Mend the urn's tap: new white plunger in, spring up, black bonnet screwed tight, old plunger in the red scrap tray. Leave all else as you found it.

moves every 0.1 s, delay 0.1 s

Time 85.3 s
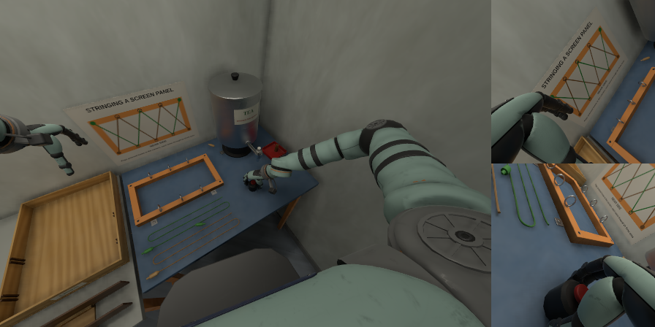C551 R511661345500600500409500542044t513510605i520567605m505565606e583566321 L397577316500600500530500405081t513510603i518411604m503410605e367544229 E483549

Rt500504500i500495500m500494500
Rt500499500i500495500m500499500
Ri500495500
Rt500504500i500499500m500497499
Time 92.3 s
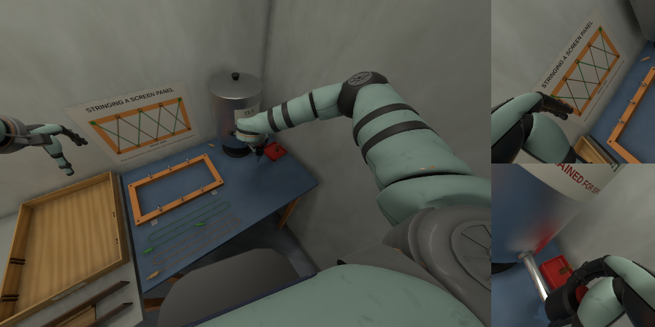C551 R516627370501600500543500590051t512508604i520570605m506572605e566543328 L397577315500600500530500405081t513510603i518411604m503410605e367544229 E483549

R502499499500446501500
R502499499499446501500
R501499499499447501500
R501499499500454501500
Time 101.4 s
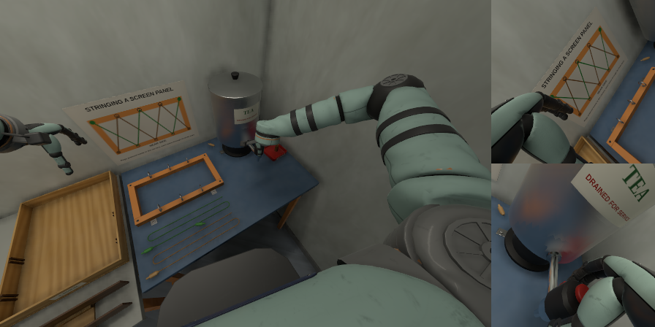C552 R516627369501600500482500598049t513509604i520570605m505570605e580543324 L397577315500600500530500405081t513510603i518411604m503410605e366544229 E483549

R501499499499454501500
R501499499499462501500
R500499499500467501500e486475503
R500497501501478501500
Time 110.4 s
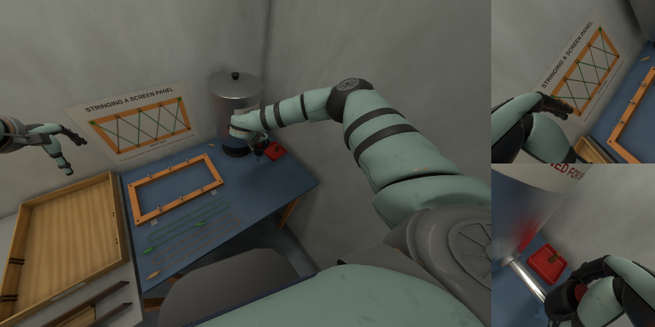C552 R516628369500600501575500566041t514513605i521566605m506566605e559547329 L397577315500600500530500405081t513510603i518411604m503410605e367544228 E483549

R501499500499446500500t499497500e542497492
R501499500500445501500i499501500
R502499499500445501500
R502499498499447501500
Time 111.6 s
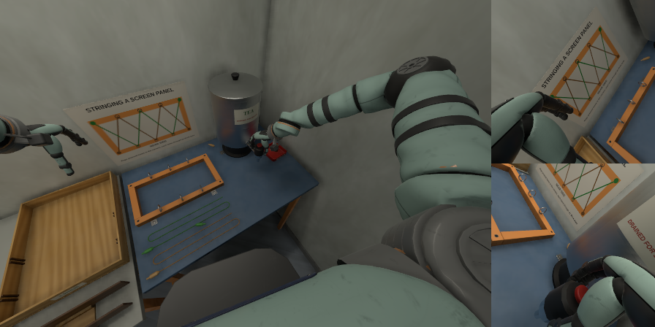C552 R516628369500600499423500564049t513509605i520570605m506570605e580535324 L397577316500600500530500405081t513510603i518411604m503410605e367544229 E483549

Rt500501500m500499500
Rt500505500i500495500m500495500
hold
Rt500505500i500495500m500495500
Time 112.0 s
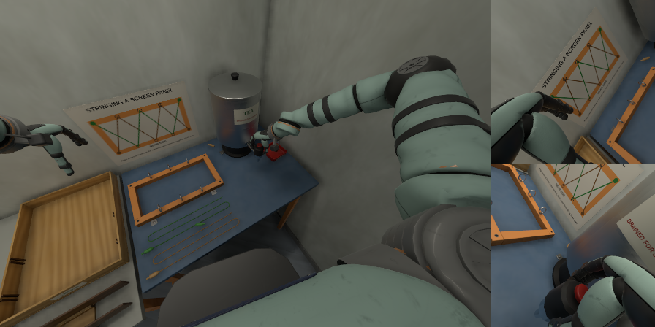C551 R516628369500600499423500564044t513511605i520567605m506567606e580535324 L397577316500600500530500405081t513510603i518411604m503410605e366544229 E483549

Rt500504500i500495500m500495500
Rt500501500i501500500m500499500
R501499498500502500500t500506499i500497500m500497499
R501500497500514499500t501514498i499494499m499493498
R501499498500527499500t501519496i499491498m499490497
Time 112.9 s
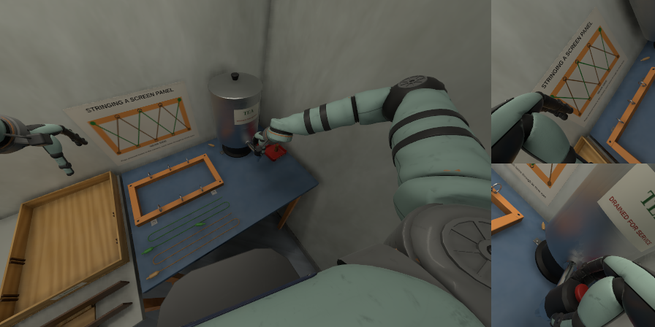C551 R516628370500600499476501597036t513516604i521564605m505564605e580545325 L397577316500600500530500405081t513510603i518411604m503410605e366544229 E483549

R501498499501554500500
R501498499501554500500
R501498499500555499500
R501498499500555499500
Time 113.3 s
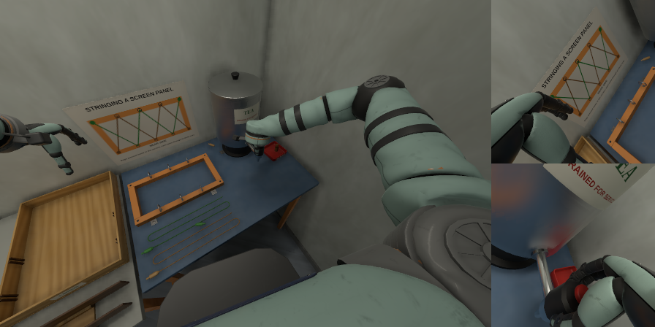C552 R517628369499600500547501589036t513515604i521563605m505563605e568545328 L397577315500600500530500405081t513510603i518411604m503410605e367544229 E483549

R501498498500551499500
R500498498500531499500
R500498498500510500500
hold
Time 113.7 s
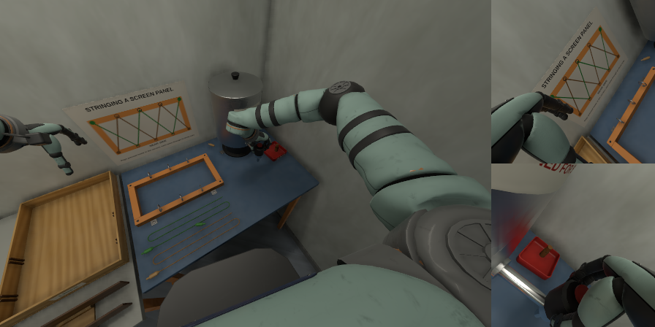C552 R517628369500600500592500539036t513515604i521563605m505563605e553549329 L397577315500600500530500405081t513510603i518411604m503410605e367544228 E483549

hold
Rt502515497i498493499m500492498
Rt500505500i499498500m500497500
Rt500499500i500501500m500501500
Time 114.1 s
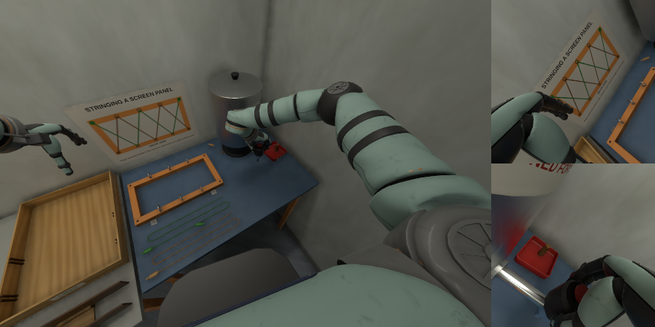C552 R516628369500600500593500538036t513515604i521563605m505564605e553549329 L397577315500600500530500405081t513510603i518411604m503410605e367544228 E483549

R501498499500496500500t499498500m500501500
R501499499500478500500t500498500i500501500m500501500
R501499499501459500500t500498500i500502500m500502500
R501498499500450500500t500495500i500505500m500505500e536492497
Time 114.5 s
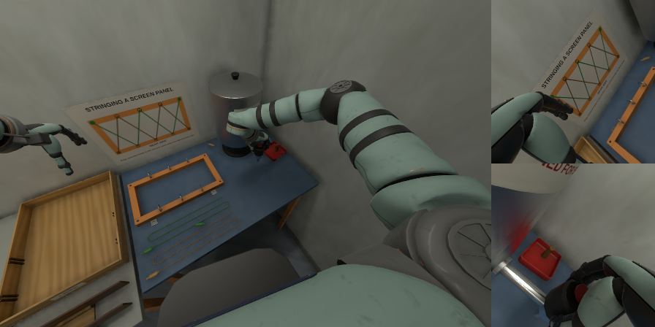C552 R516628369500600500586500551040t513513605i521565605m505566606e555548329 L397577315500600500530500405081t513510603i518411604m503410605e367544228 E483549

R501498499500447500500i500504500
R502499499500446501500t500497500m500502499
R502499499499446501500
R501499499500446501500
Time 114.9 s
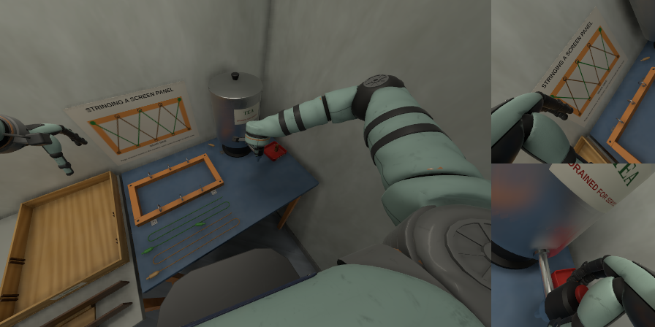C552 R516628369501600500513500599048t513509605i521569605m505570605e576544326 L397577315500600500530500405081t513510603i518411604m503410605e367544229 E483549

R501499499500447501500
R502499499500453501500
R501499499499460501500
R500498499499465501500e484475504
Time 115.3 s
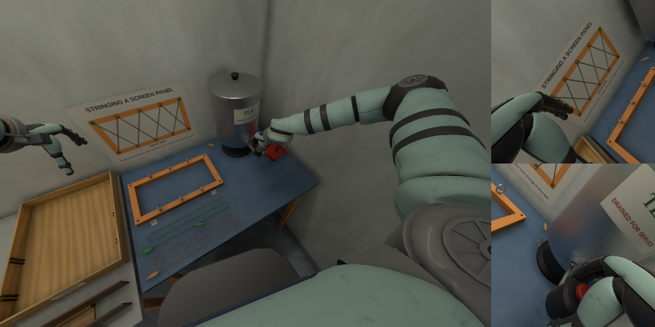C552 R516628369501600500448501585048t513508605i521569605m505569605e584542323 L397577316500600500530500405081t513510603i518411604m503410605e366544229 E483549

R500496501501479501500
hold
hold
hold
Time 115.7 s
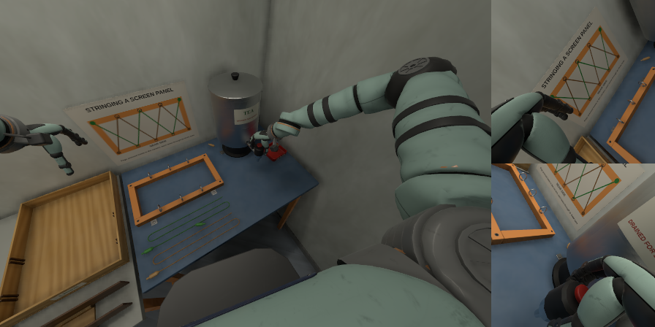C552 R516628369500600500423500564048t513508605i521569605m505569605e581535324 L397577316500600500530500405081t513510603i518411604m503410605e367544229 E483549

R501499499
hold
Rt500505500i499495500m500495500
hold
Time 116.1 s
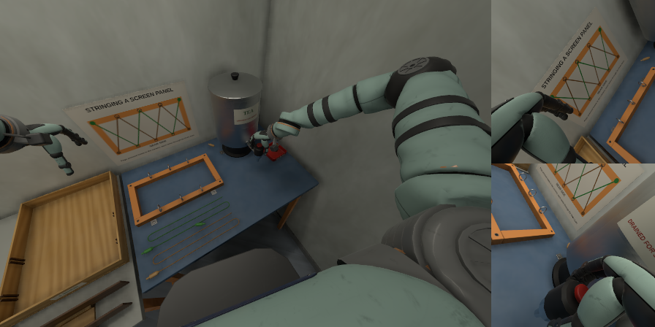C552 R516628369500600500423500564048t513508605i521569605m505569605e580535324 L397577316500600500530500405081t513510603i518411604m503410605e366544229 E483549

Rt500505500i500495500
Rt500504500i500495500m500495500
Rt500504500i500499500
Rt500505500i500497500m500498500
R501499498499506500500t501518496i499491498m500493498
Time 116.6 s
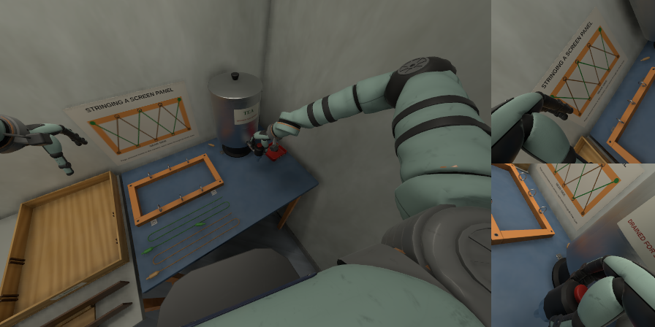C552 R516628369500600500423500564038t513513605i520565606m505564605e580535324 L397577315500600500530500405081t513510603i518411604m503410605e367544229 E483549

R501499498499518500500t502530490i498484496m500487495
R501500498500532500500t504534488i498482495m500484494
R501499499501545500500t505534488i498480495m499482494
R500498500501544500500m499482494
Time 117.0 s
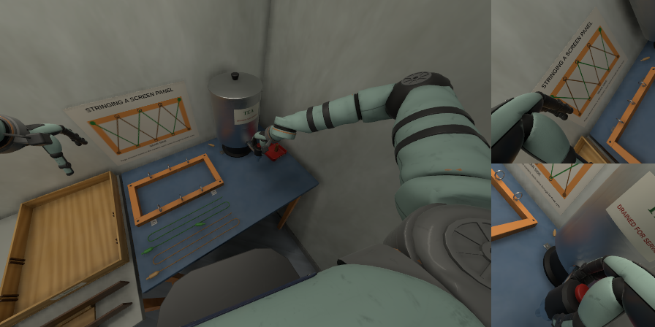C552 R516628369501600499451501587035t512516604i520564605m506563605e584541323 L397577315500600500530500405081t513510603i518411604m503410605e366544229 E483549

R500498499501531500500
R500498499501521500500
R501498499501518500500
R501498499500518500500
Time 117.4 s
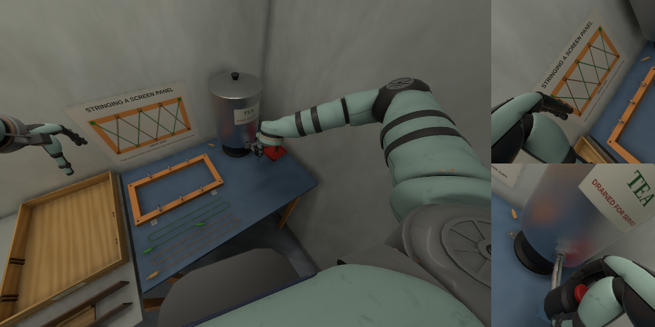C552 R516628369500600500494500600034t512516605i520563605m505562605e579545325 L397577315500600500530500405081t513510603i518411604m503410605e367544229 E483549

R501498499500518500500
R500498499500526500500
R500499499500540499500
R500498499500541499500
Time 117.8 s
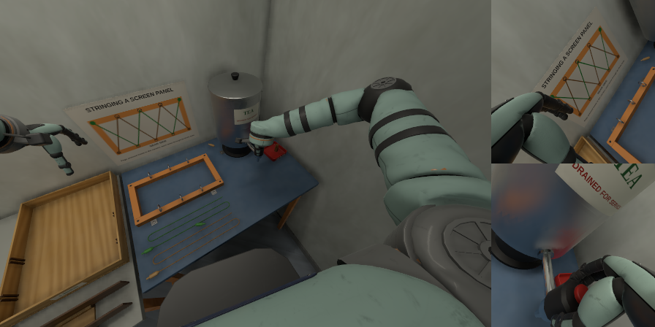C552 R516628370499600499532501595034t512515605i520563605m505562605e573546327 L397577315500600500530500405081t513510603i518411604m503410605e366544229 E483549

R500498499501530499500
R500498499501521500500
R501498499500518500500t506535487
R501498499500517500500
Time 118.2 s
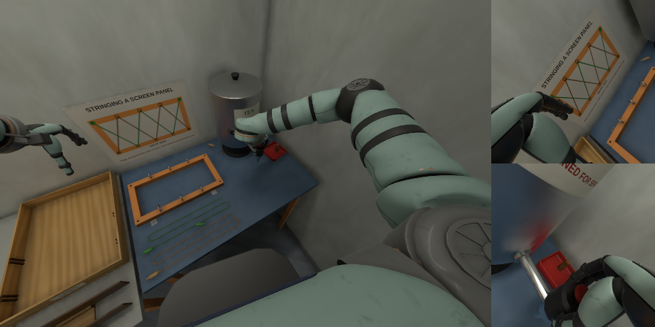C552 R516628369500600500572500569034t512515605i520563605m505562605e560548329 L397577315500600500530500405081t513510603i518411604m503410605e367544229 E483549

R500498499500517500500
R500498499500514500500
R500498499500509500500
R500498499500505500500
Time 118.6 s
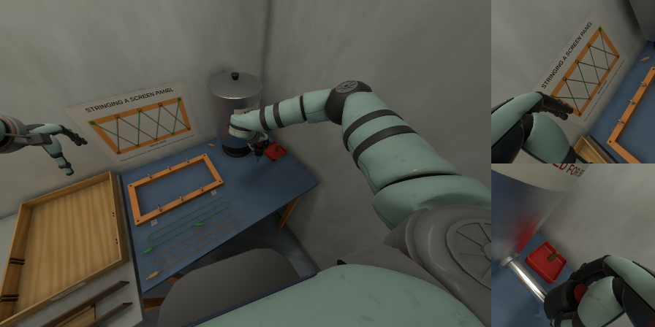C552 R516628369500600500585501553034t513516605i520563605m505562605e556549329 L397577315500600500530500405081t513510603i518411604m503410605e367544229 E483549

R501498499500504500500
R501498499500504500500
R500498499501504499500
R500498499501506499500
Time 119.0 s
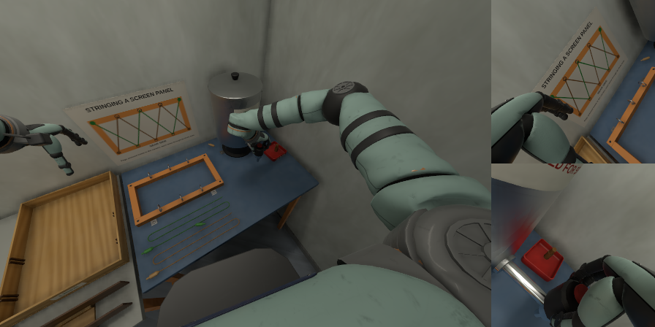C552 R516628369500600500588500547034t513516605i520563605m505562605e555549329 L397577315500600500530500405081t513510603i518411604m503410605e367544229 E483549

R501498499500509500500
R500498499500509500500
hold
hold
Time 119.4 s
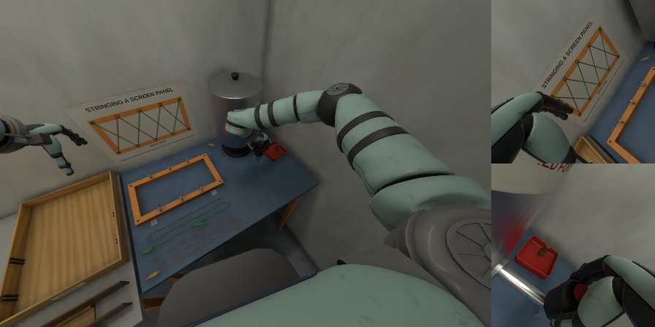C552 R516628369500600500593500537034t513516605i520563605m505562605e553550329 L397577315500600500530500405081t513510603i518411604m503410605e367544228 E483549

R501498499t503527492i498485497m500487496
Rt501509498i499495499m500496499
Rt500499500i500501500m500501500
R501498500500496500500t500499500i500501500m500501500
R501499500500478500500t500499500i500501500m500501500
R501499499500459500500t500498500i500502500m500502500
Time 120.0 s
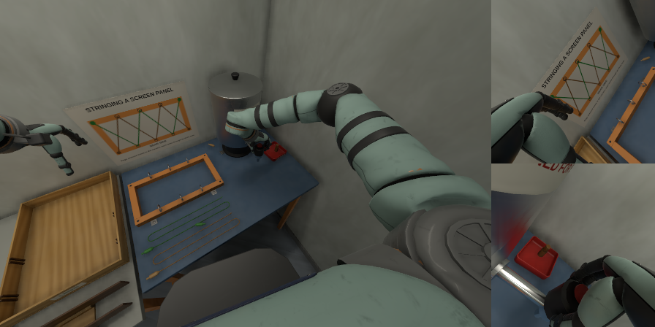C552 R516628369500600500592500540039t513514605i520565606m504564605e553550329 L397577315500600500530500405081t513510603i518411604m503410605e367544229 E483549

R501498499500450501500t500494500i500505500m500505500
R502498499500447501500t500493500i500505500m500507500
R502499499500446500500t500496500i500503500m501504500e543498492
R501500499499446500500t500499500m501501500
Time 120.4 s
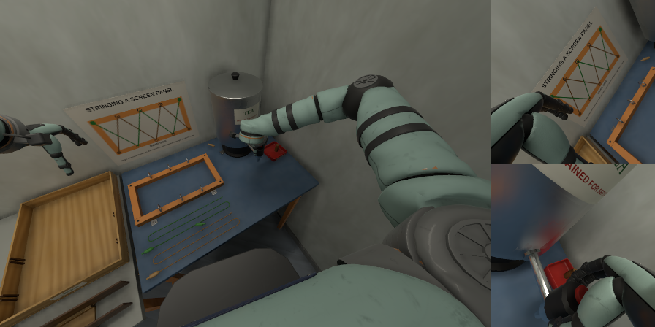C552 R516628370500600500543500590048t513509605i520569606m504569605e567545328 L397577315500600500530500405081t513510603i518411604m503410605e367544229 E483549

R501499499499446501500t500501500
R501498499500447501500
R502498499500454501500
R501499499499460501500e502485498
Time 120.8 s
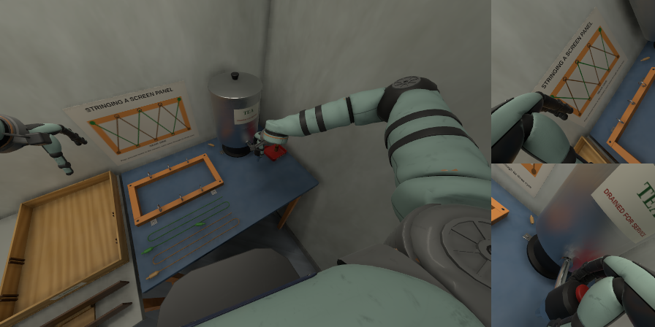C552 R516628369501600500463501593050t513508605i520570606m505570605e583544324 L397577315500600500530500405081t513510603i518411604m503410605e366544229 E483549

R500499499499466502500e484474504
R500497501500480502500
R501496502501494501500
hold
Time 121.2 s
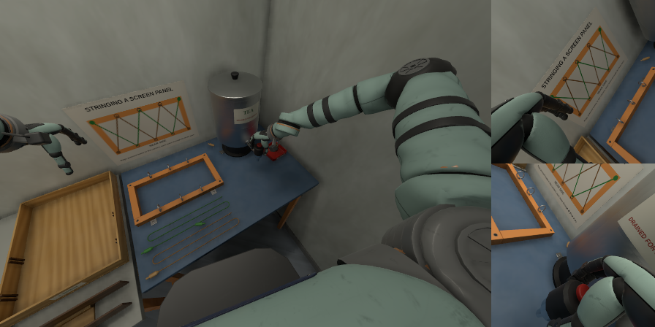C552 R516628369500600500424500565049t513508605i520570606m505570605e580535324 L397577315500600500530500405081t513510603i518411604m503410605e366544229 E483549

hold
hold
hold
Rt499505500i500495500m500495500
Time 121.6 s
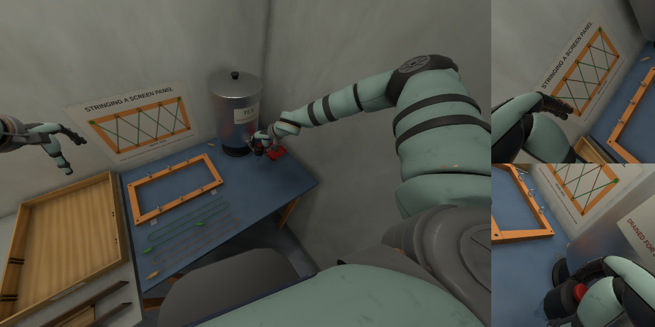C552 R516627369500600500423500564049t513508605i520570606m505570605e580535324 L397577315500600500530500405081t513510603i518411604m503410605e366544229 E483549

hold
R500499499i500495500m500495500
Rt500504500i500495500m500495500
Rt500504500i500494500m500495500
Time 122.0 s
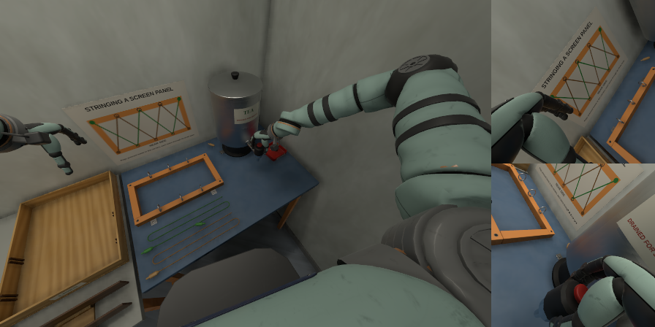C552 R516628369500600500423500564040t512512605i520565606m505565605e580535324 L397577315500600500530500405081t513510603i518411604m503410605e367544229 E483549

R500499498500501500500t500499500i500499500m500495500
R500499498500508500500t501507499i499496499m500497499
R501499498500516500500t502521496i499490498m500491497
R502499498500519500500t504533490i498484496m499486495
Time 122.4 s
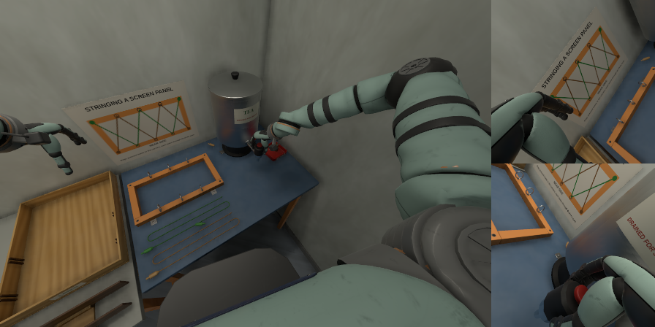C552 R516628369500600500427500568038t512512605i520563606m505563606e582537323 L397577315500600500530500405081t513510603i518411604m503410605e367544228 E483549

R501498499500520500500t504535488i498483495m499484494
R501498499500520500500t505535487i498480494m499482493
R500498499501520500500t505534488i498480495
R500498499501519500500
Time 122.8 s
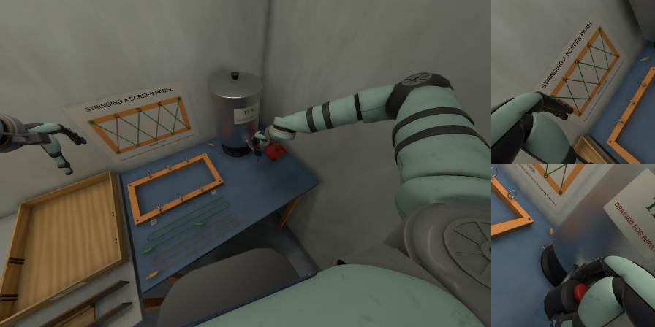C552 R516628369500600499450501587034t512516604i520563605m505562605e584542323 L397577315500600500530500405081t513510603i518411604m503410605e366544229 E483549

R500498499500520500500
R500498499500523500500
R500498499500528500500
R500499499500539500500
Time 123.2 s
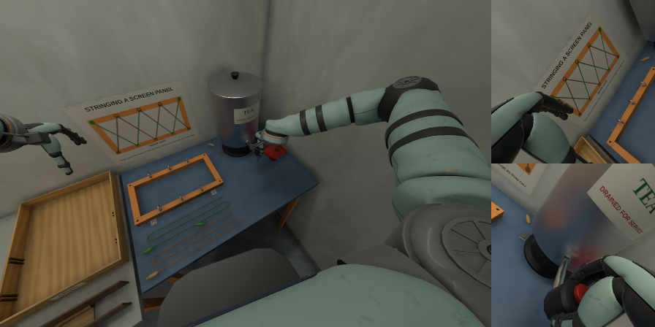C552 R516628369500600500486500599034t512515605i520562606m504562605e579544325 L397577315500600500530500405081t513510603i518411604m503410605e366544229 E483549

R500499499500549499500
R500498499500553499500
R500498499500553499500
R500499499500553499500
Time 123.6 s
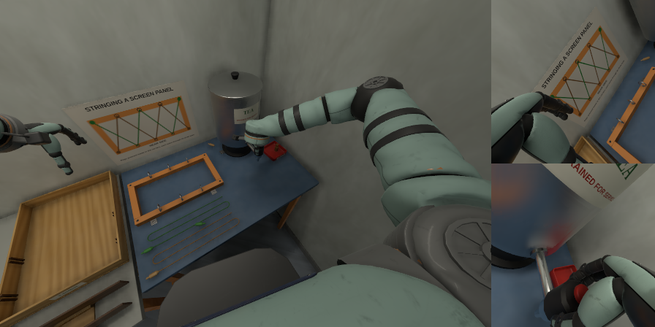C552 R517628370499600500557501582034t512515605i520562606m504562605e563547329 L397577315500600500530500405081t513510603i518411604m503410605e367544229 E483549

R500498499500550500500
R500498499500531500500
hold
hold
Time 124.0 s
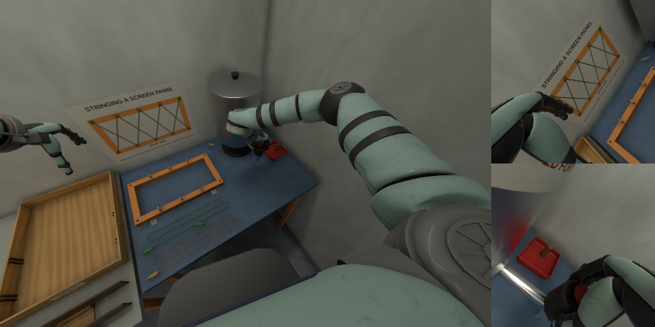C552 R516628369500600500593500538034t512515605i520562606m504562605e553550329 L397577315500600500530500405081t513510603i518411604m503410605e367544228 E483549

R500498499500500500500
Rt504527492i498485496m500487496
Rt501510498i499495499m500495499
Rt500499500i500501500m500501500
Rt500499500i500501500
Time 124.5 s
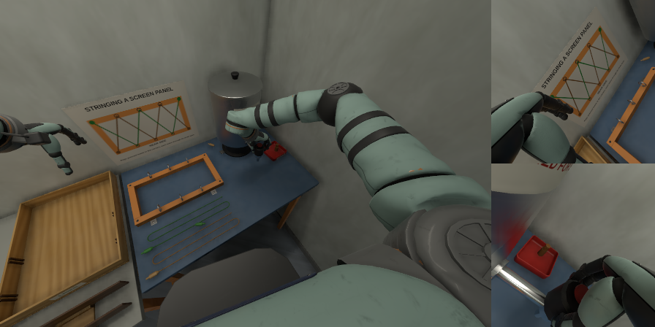C552 R516628369500600500593500537036t512515604i520563606m504563605e553550329 L397577315500600500530500405081t513510603i518411604m503410605e367544228 E483549

R501498499500496500500t500498500i500501500m500501500
R501499499500478500500t500498500i500501500m500501500
R501499499500459500500t500494500i500505500m500505500
R501498499500450500500t501494500i500507500m501508500
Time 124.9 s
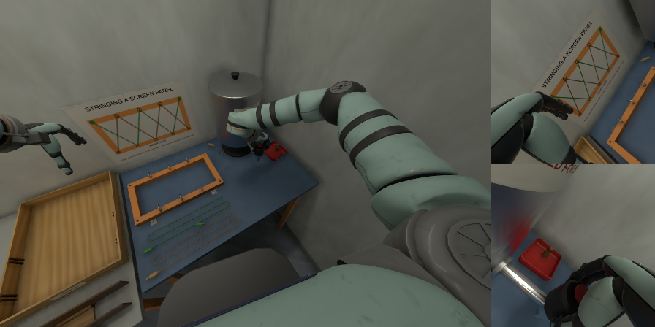C552 R517628369500600500586500551040t512512605i520565606m504565606e556548329 L397577315500600500530500405081t513510603i518411604m503410605e367544228 E483549

R501498499500447500500t501496500i500504500
R502499499500446501500t501499500m501502500e542497492
R502499499500446501500t500501500m500499500
R502499499500446501500t500501500m500498500
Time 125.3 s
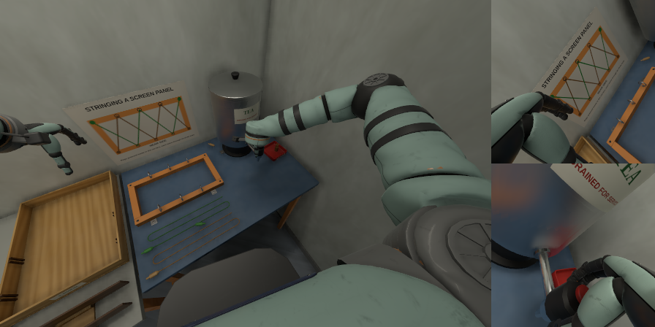C552 R516628369501600500513500599051t512508605i520571606m505572606e576544326 L397577315500600500530500405081t513510603i518411604m503410605e367544229 E483549

R501499499499447501500i500499500
R501499500499453501500
R501499500500460501500
R501499499500466501500e486475503
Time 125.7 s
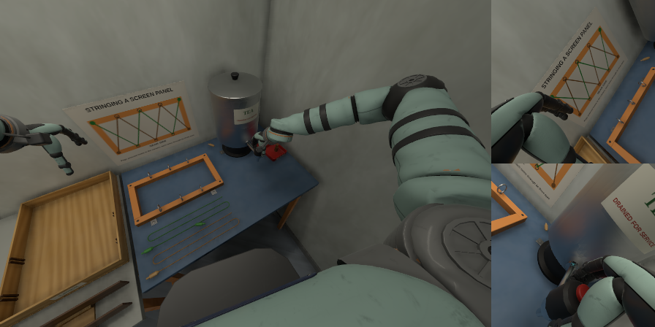C552 R516628369501600500448501585049t512508605i520570606m505570606e583542323 L397577316500600500530500405081t513510603i518411604m503410605e366544229 E483549

R501497501500480501500
hold
hold
hold
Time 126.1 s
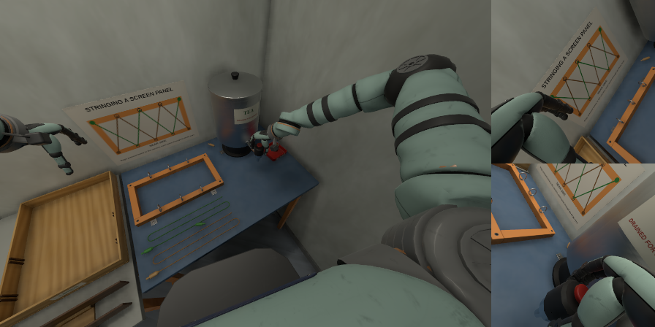C552 R516628369500600500423500564049t512508605i520570606m505570606e580535324 L397577315500600500530500405081t513510603i518411604m503410605e367544229 E483549

hold
hold
Rt500505500i500496500m500495500
hold
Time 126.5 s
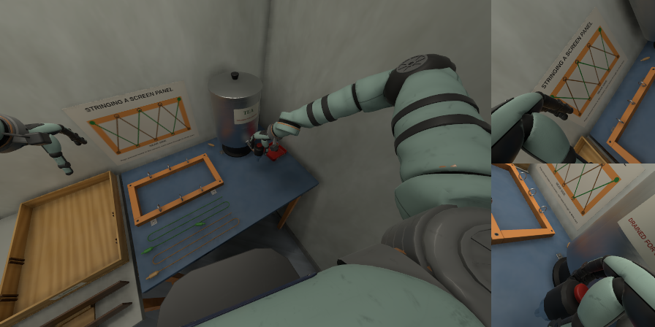C552 R516628369500600500423500564049t512508605i520570606m505570606e579535324 L397577315500600500530500405081t513510603i518411604m503410605e366544229 E483549

Ri500495500m500495500
Rt500504500i500494500m500494500
Rt500504500i500494500m500494500
R500499498500502500500t501500500i500498500m500499500
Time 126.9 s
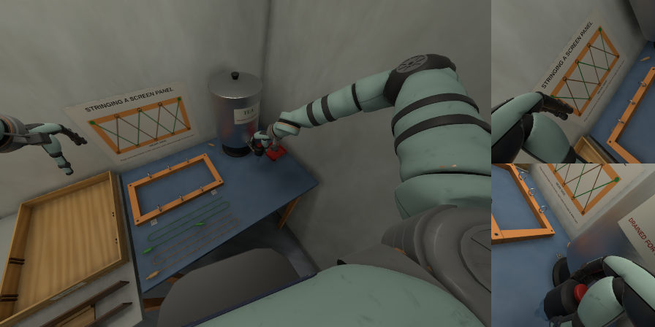C552 R516628369500600500423500564039t512513605i520565606m505564606e579535324 L397577315500600500530500405081t513510603i518411604m503410605e367544229 E483549

R500500497500514500500t501507499i499496499m500497498
R501499498500527500500t502515497i499493498m500494497
R502498500501535500500t502520496i499491498m500490497
R501498500501543500500t501518496i499490498
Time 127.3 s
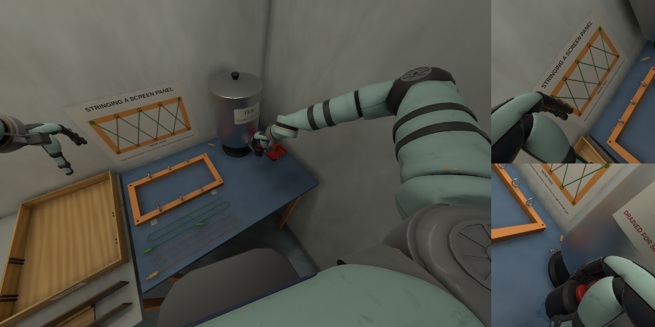C552 R516628369501600499439501579037t513514604i520563605m505564605e584540323 L397577315500600500530500405081t513510603i518411604m503410605e367544228 E483549

R501498500501550500500t500519496i498489498m500489497
R501498499501554500500
R501498499501554500500
R501498499500554500500
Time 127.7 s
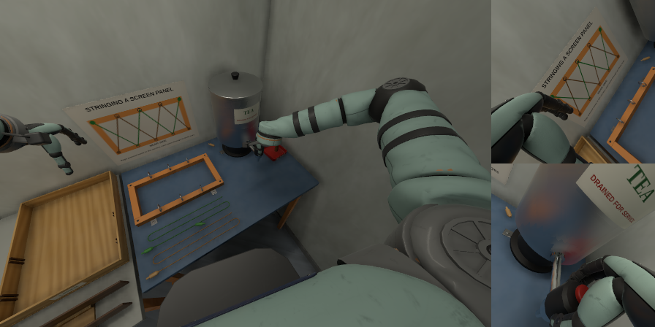C552 R516628369499600500518500598035t513515604i520562605m506563605e572546327 L397577315500600500530500405081t513510603i518411604m503410605e367544229 E483549

R501498499500554499500e453499507
R502498498500554499500
R501498498500550499500
R501498498500531499500
